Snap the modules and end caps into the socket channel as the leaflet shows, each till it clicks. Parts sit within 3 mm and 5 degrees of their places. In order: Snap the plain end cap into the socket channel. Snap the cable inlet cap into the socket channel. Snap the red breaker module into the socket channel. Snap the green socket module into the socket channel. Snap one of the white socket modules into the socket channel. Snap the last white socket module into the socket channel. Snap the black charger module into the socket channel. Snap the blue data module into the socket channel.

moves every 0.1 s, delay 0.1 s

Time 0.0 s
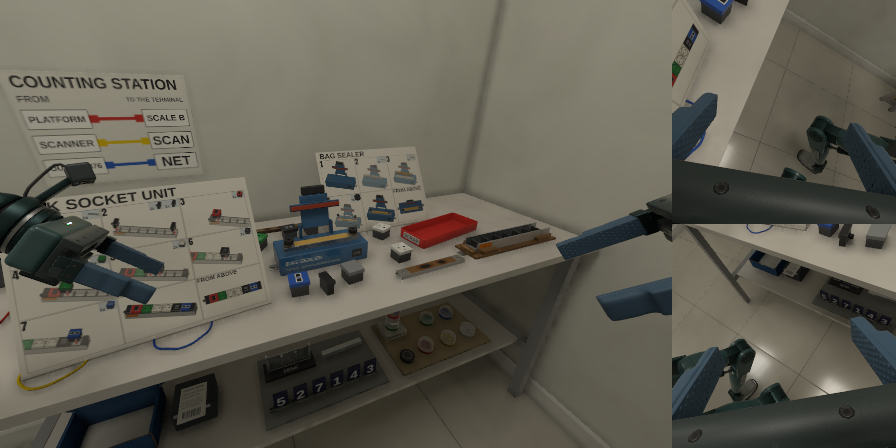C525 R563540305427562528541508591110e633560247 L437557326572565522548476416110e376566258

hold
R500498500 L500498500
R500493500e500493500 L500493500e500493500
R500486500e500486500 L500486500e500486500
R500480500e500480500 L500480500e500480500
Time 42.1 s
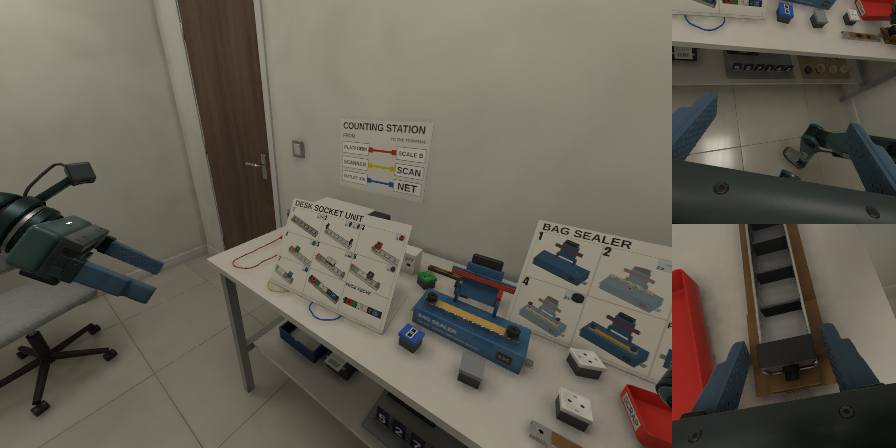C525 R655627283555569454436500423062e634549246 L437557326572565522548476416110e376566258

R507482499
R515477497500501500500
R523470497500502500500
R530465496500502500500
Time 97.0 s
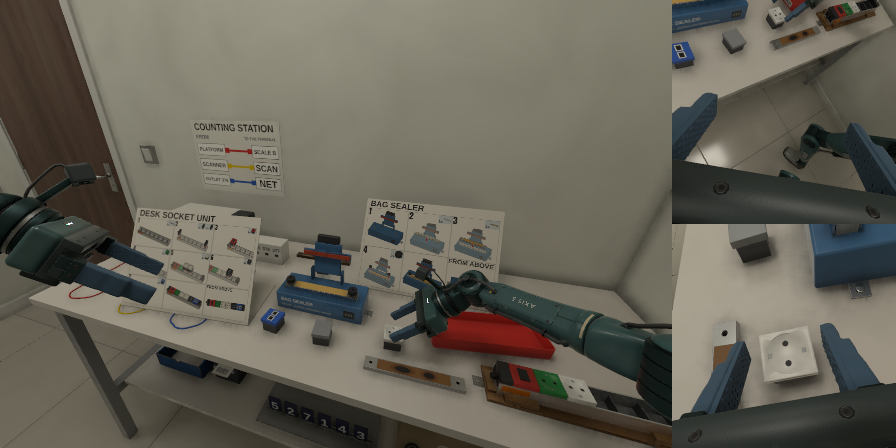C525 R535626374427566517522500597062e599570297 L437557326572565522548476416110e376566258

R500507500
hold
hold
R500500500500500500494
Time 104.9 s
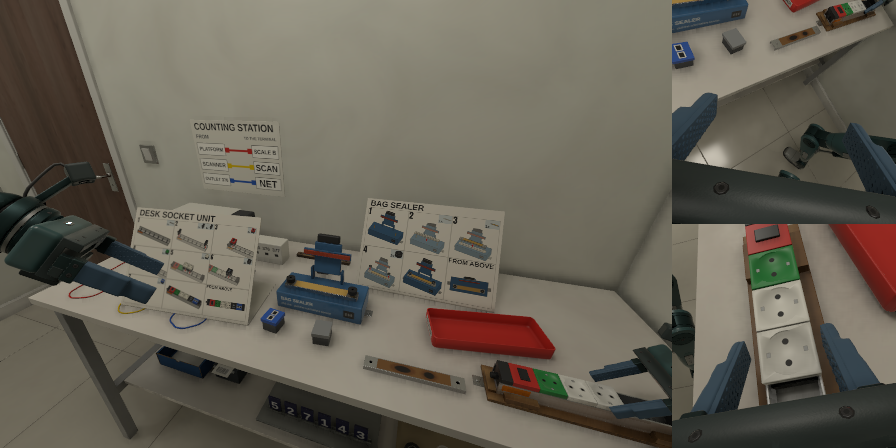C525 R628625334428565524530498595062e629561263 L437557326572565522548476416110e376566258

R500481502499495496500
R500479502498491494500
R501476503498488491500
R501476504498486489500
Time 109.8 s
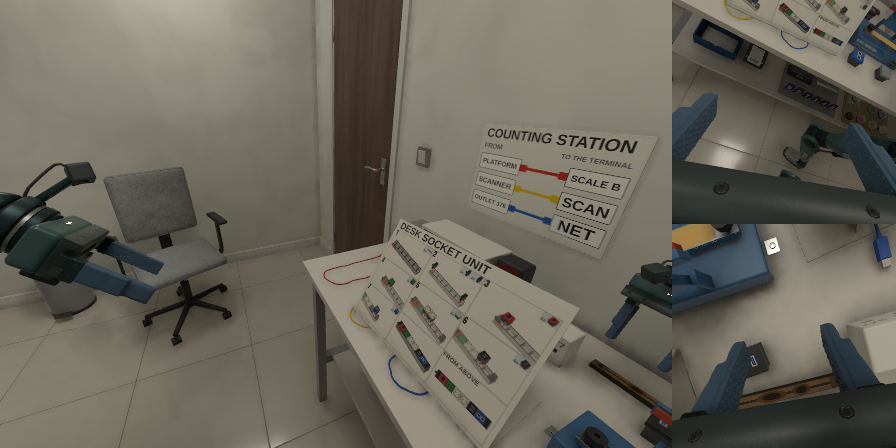C525 R635602334466593488466499594062e627550271 L437557326572565522548476416110e376566258

R527534475500492498500
R526532477500492498500
R522527480500493498500
R516519485500495499500
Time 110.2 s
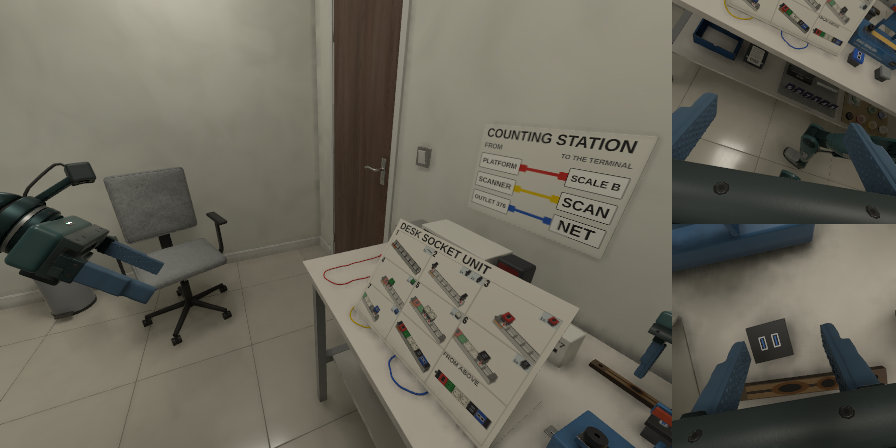C525 R645616325470594485455500589062e628553267 L437557326572565522548476416110e376566258

R510512490501497499500
R505506496
hold
hold
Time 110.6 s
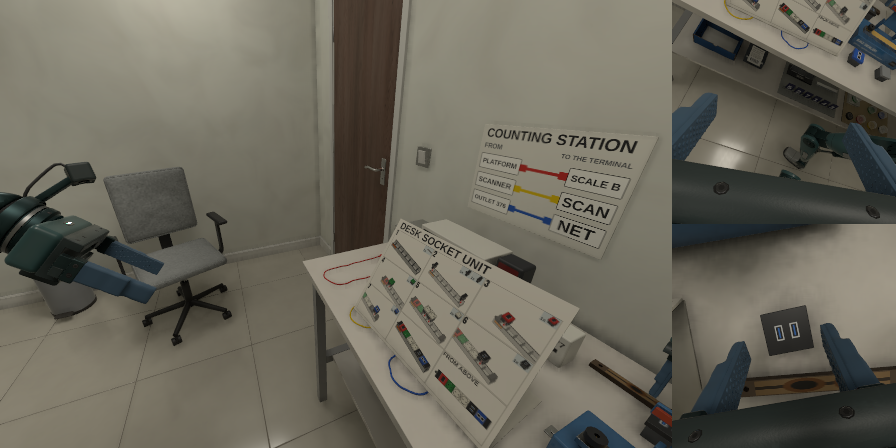C525 R649621321471595485452500588062e629554265 L437557326572565522548476416110e376566258

hold
R498507500
R496515499
R495520499
R495520499
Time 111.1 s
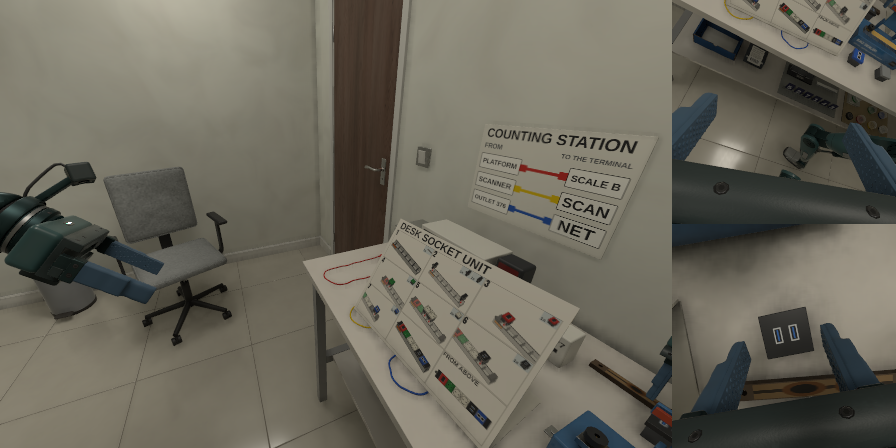C525 R649623321472595485452500588062e629555265 L437557326572565522548476416110e376566258

R497517499
R499513500
R501507500500501500500
R500502500
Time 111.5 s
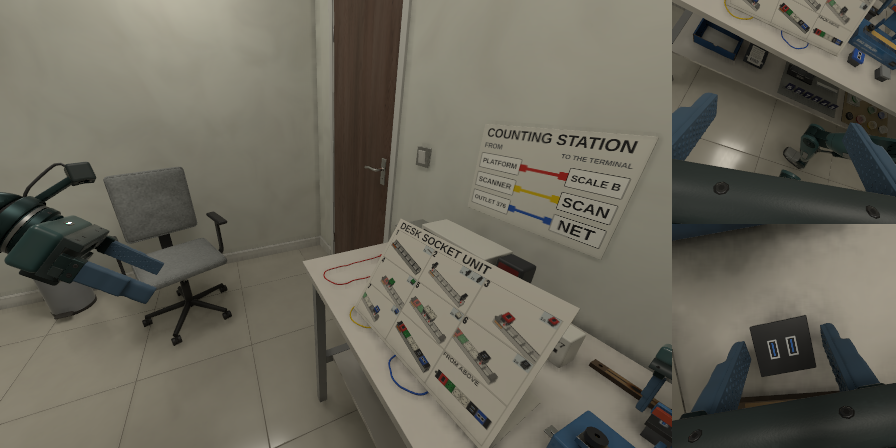C525 R647631321471595485452500588062e628557266 L437557326572565522548476416110e376566258

hold
R500500500500500500494
hold
R500500500500500500494
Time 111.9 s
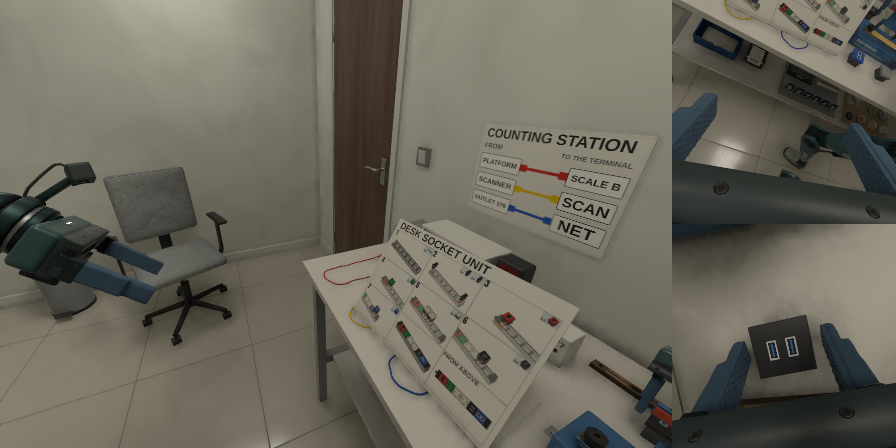C525 R647631321471595485453500588058e628557266 L437557326572565522548476416110e376566258

hold
R500500500500500500494
hold
R500500500500500500494
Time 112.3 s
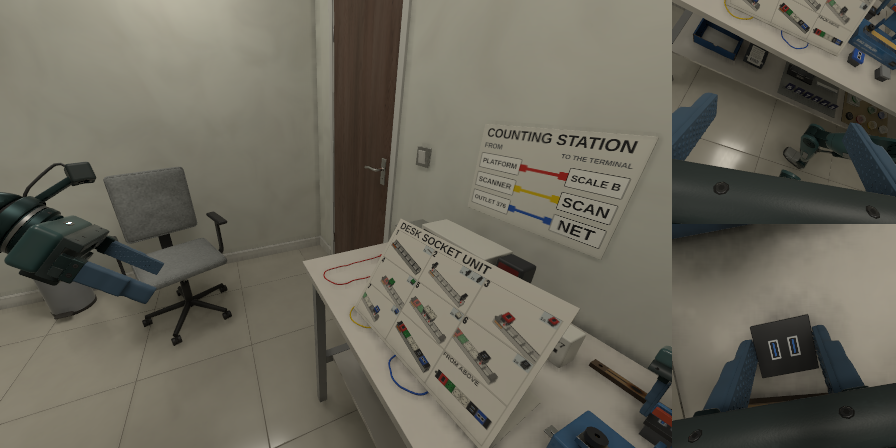C525 R647631321471595485453500588049e628557266 L437557326572565522548476416110e376566258

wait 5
R500501499
hold
hold
hold
R501494498
R501486496500501500500
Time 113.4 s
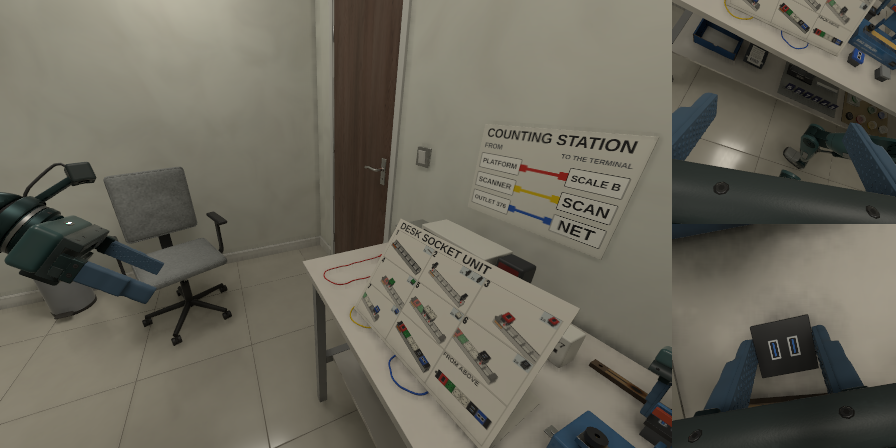C525 R647631321471595485453500588048e628557266 L437557326572565522548476416110e376566258

R500476491500503500500
R499468486500505500500
R501463478500508500500
R501461472500509501500
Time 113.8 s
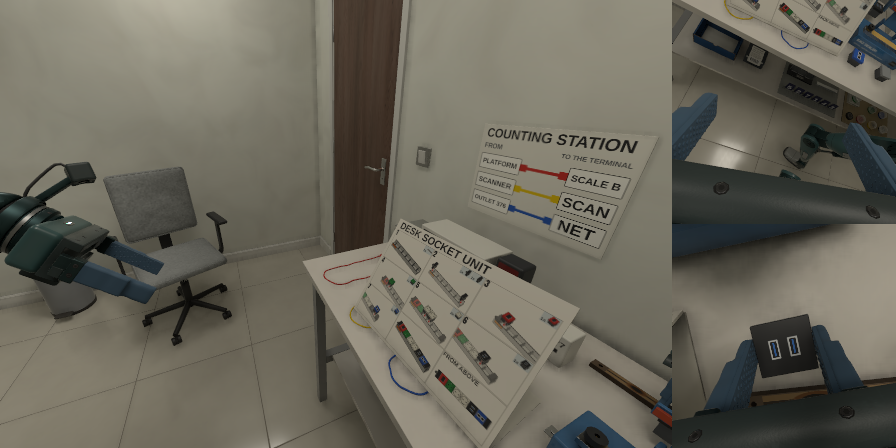C525 R647622317471595486456500590048e631553259 L437557326572565522548476416110e376566258

R502463468500510501500
R503464466500510500500
R506466464500511500500
R507468463500510500500e500490459
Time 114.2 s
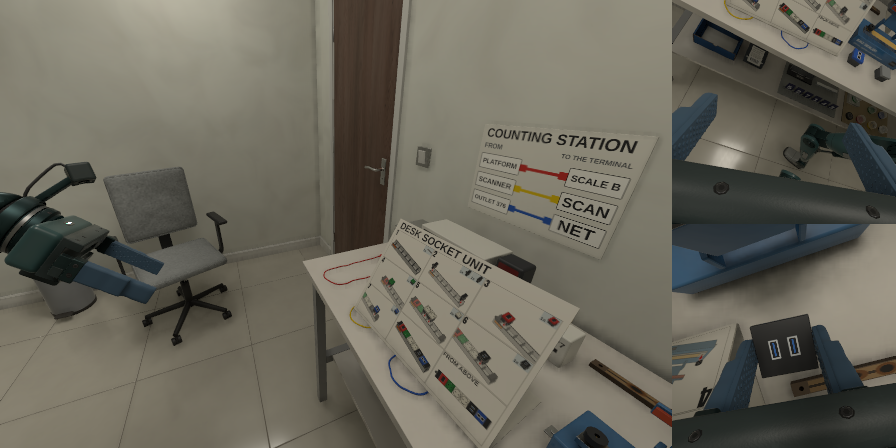C525 R648607304470595490469500595048e635545241 L437557326572565522548476416110e376566258

R507473467500509501500e498493466
R506478472500508501500e498496474
R505484480499505500500
R503489487499503500500
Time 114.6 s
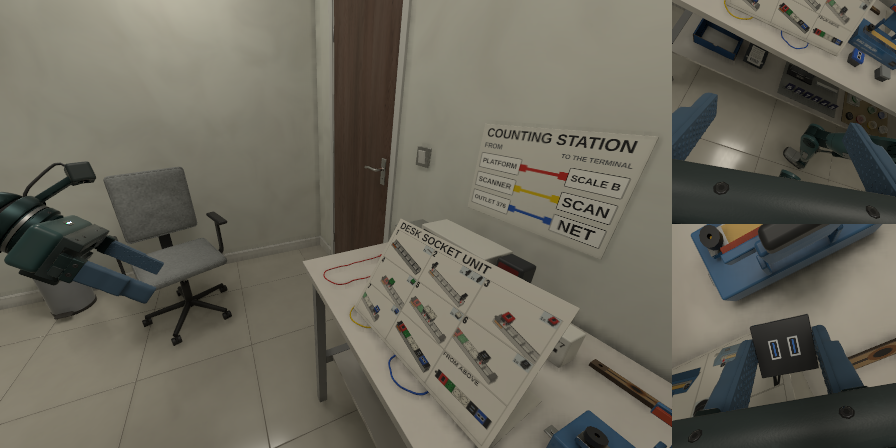C525 R651595290468595495482500598048e634542226 L437556326572565522548476416110e376566258

R502495494
R501499498500501500500
hold
hold
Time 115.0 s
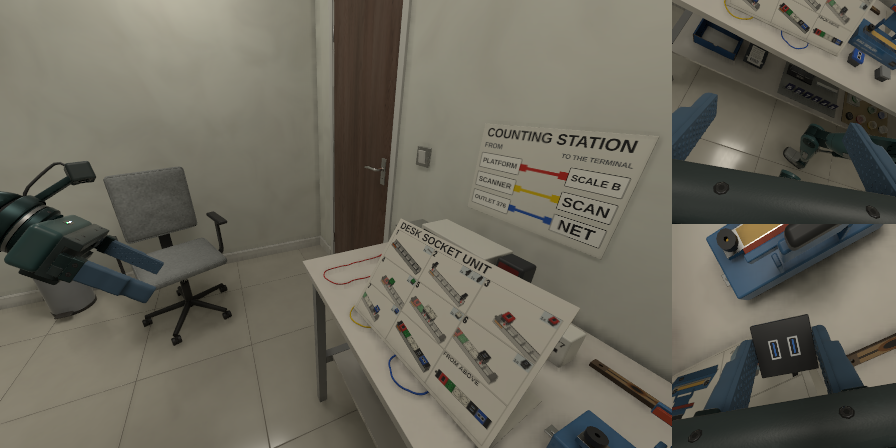C525 R652592287468595495485500599048e634541223 L437556326572565522548476416110e376566258

B500500499
B499500494
B497500483
B494499471
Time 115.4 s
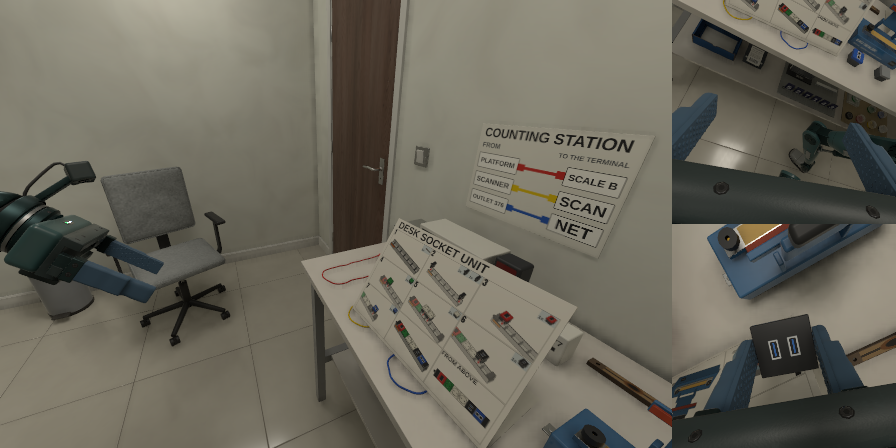C525 R652592286468595495486500599048e634541224 L437556326572565522548476416110e376566257

B493499459
B491499448
B490499438
B488499431
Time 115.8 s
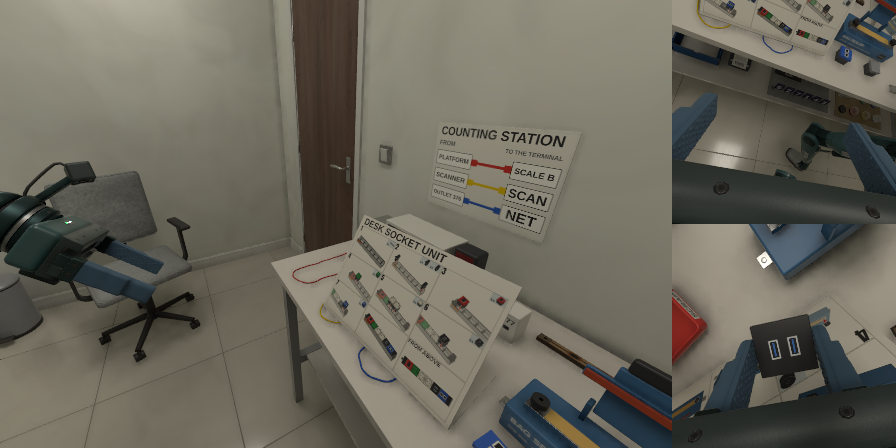C525 R652592286468595495486500599048e634541226 L437557326572565522548476416110e375566255

B487499426
B486499422
B486499420
B487499420
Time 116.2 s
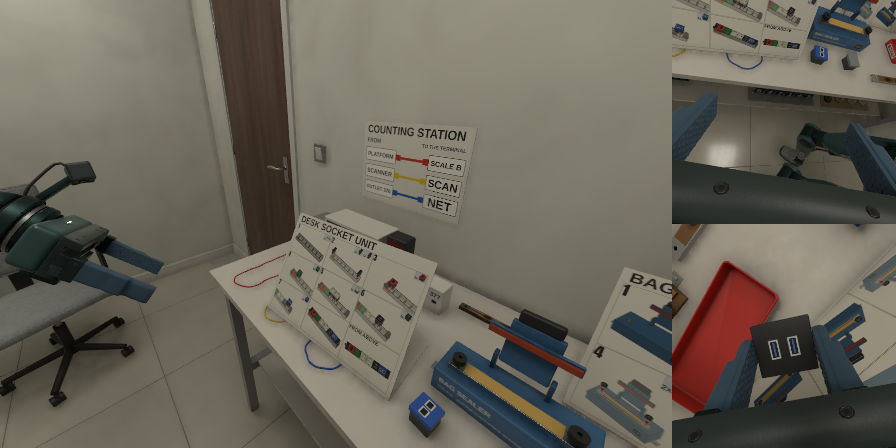C525 R652592286468595495486500599048e634541228 L437556326572565522548476416110e375566255

B487498423
B488498427
B488499433
B490499440
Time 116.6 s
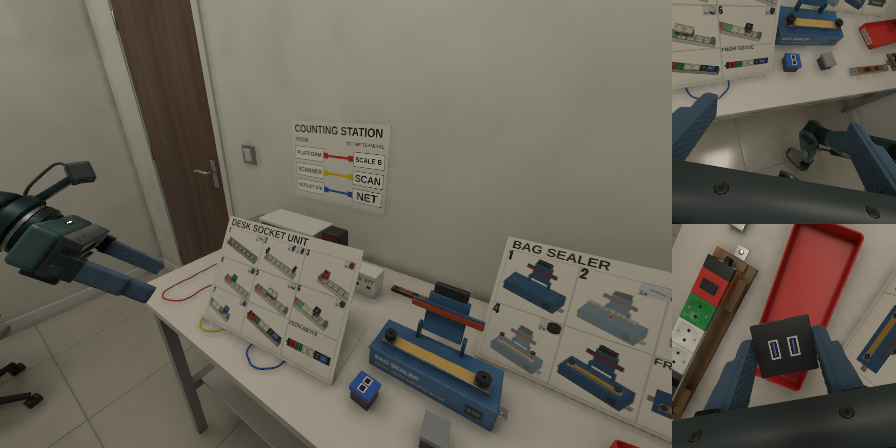C525 R652592286468595495486500599048e634541227 L437556326572566522548476416110e375566255

B491499450
B493499461
B495500473
B498500485
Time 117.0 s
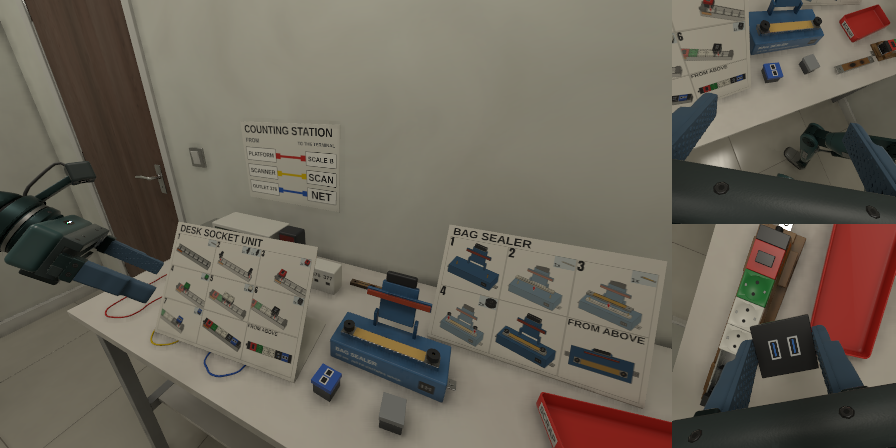C525 R652592287468595495486500599048e634541225 L437556326572566522548476416110e375566257

hold
hold
hold
hold
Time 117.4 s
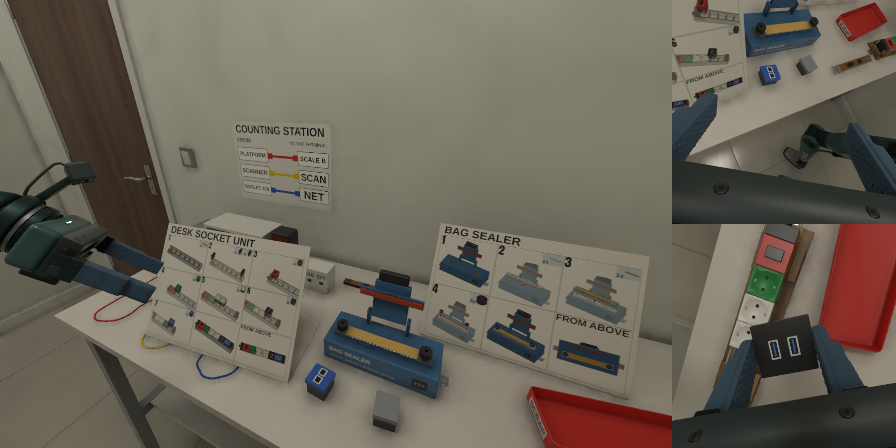C525 R652592286468595495486500599048e634541223 L437556326572565522548476416110e376566258

R502503496500503500500
R505508492500506500500
R509514486500510500500
R512518481500513500500
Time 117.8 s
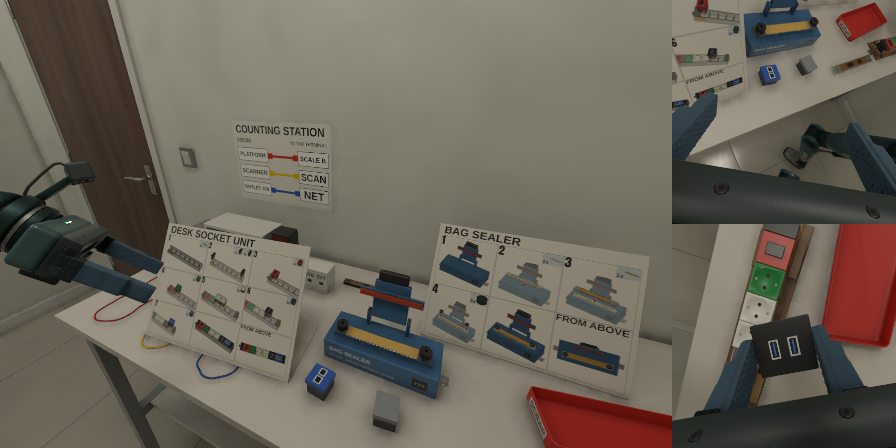C525 R654595284468595497491500600048e634541222 L437556326572565522548476416110e376566258

R514521476500516500500
R515523474500518500500
R516525473500519500500
R516524474501518499500
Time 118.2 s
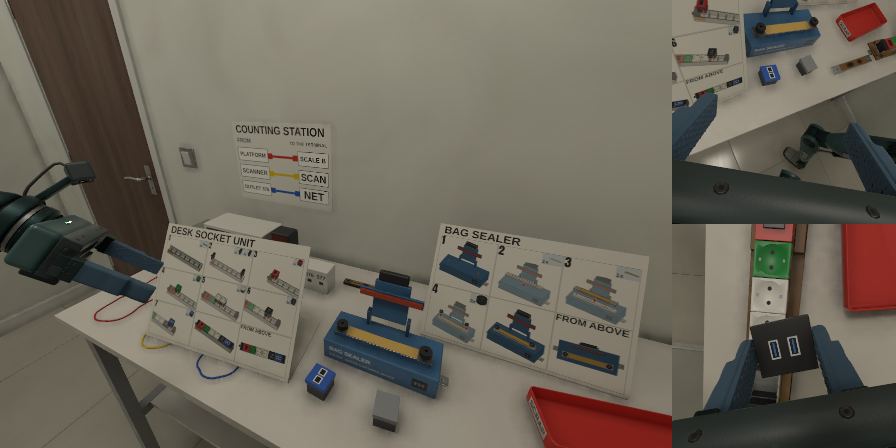C525 R660604275468595504515501599048e632539215 L437556326572565522548476416110e376566258

R514522476501516499500
R512518479500514500500e496505488
R509513485500511500500
R506509490500507500500
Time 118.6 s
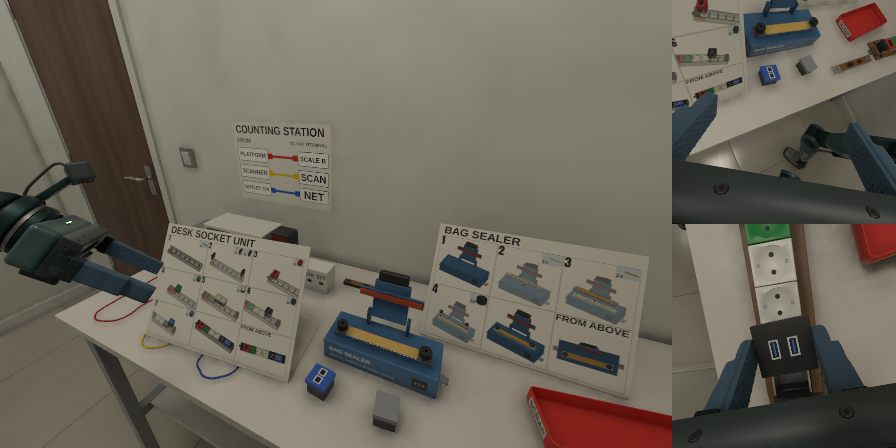C525 R665613265469594512537500593048e630540209 L437556326572565522548476416110e376566258

R503504495
R501501499
hold
hold
hold
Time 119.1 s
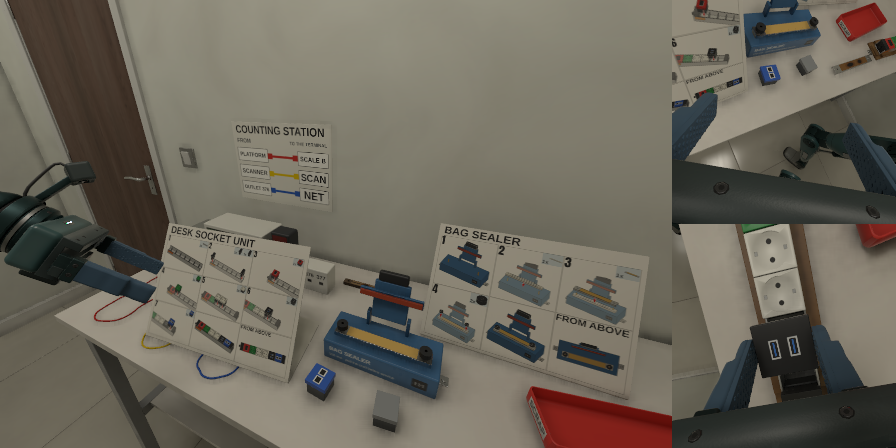C525 R666615264470594513541500591048e630541208 L437556326572565522548476416110e376566258

hold
R499500501
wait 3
R500506501
R499513501501501499500
